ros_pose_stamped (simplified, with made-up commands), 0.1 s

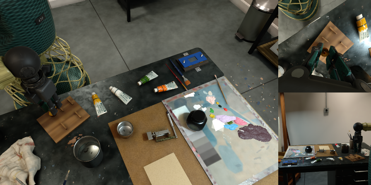R 499 -346 783, 0 0 -100, 100 3 0, 22. Base. Camera 930 -574 1430, -21 52 -83, 92 39 1
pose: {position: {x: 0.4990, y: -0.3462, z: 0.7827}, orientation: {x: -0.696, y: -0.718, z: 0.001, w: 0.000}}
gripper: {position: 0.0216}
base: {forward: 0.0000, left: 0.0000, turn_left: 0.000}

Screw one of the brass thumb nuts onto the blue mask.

pose: {position: {x: 0.5269, y: -0.3129, z: 0.7906}, orientation: {x: -0.634, y: -0.774, z: 0.001, w: 0.001}}
gripper: {position: 0.0127}
base: {forward: 0.0001, left: 0.0000, turn_left: 0.000}
